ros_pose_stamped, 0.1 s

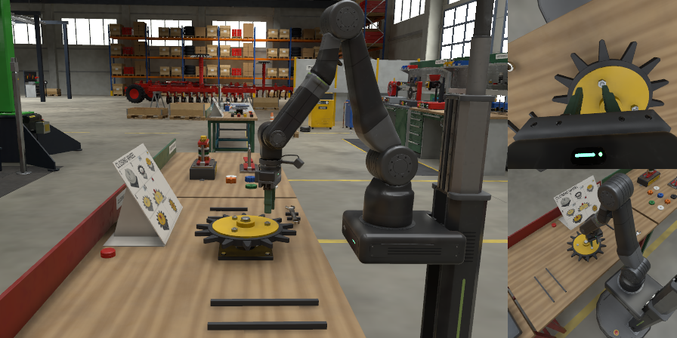R 418 -17 131, 0 0 -100, 27 96 0, 36. Base. Camera 491 1293 510, -2 -98 -19, -100 2 1
pose: {position: {x: 0.4176, y: -0.0174, z: 0.1306}, orientation: {x: 0.134, y: 0.991, z: 0.002, w: 0.002}}
gripper: {position: 0.0359}
base: {forward: 0.0000, left: 0.0000, turn_left: 0.000}

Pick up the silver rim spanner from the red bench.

pose: {position: {x: 0.4094, y: -0.0447, z: 0.1332}, orientation: {x: 0.056, y: 0.998, z: -0.002, w: 0.002}}
base: {forward: 0.0000, left: 0.0001, turn_left: 0.001}
